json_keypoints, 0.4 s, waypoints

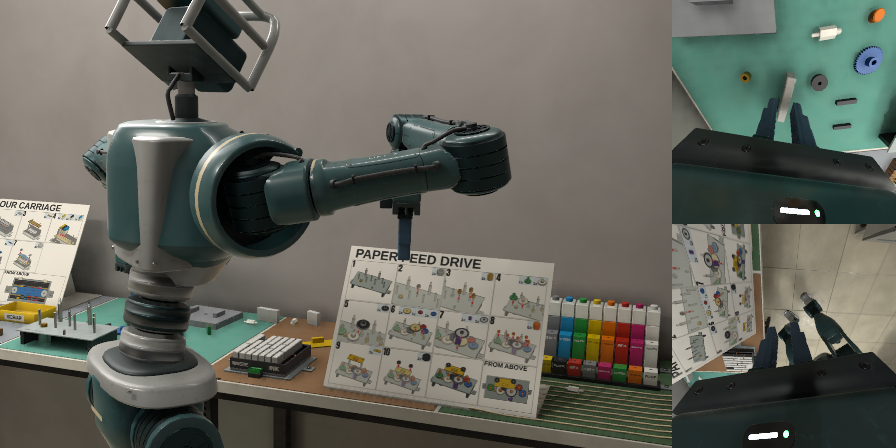R 377 -129 1115, -2 0 -100, -56 -83 1, 19. L 181 751 857, -1 0 -100, -95 -31 1, 20. Base. Camera -477 -1322 1408, 51 85 -17, 86 -51 1
{"right": {"points": [378.7, -129.2, 1235.1, 387.8, -113.1, 1115.0, 365.9, -145.2, 1115.3]}, "left": {"points": [182.7, 751.5, 976.9, 162.6, 745.3, 857.1, 200.3, 757.5, 856.7]}, "base": [0.0, 0.0, 0.000]}

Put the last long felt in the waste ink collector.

{"right": {"points": [378.5, -128.9, 1235.3, 387.5, -112.8, 1115.2, 365.6, -144.9, 1115.5]}, "left": {"points": [182.2, 749.6, 959.1, 161.9, 743.5, 839.3, 199.6, 755.8, 838.9]}, "base": [0.2, -0.3, 0.000]}
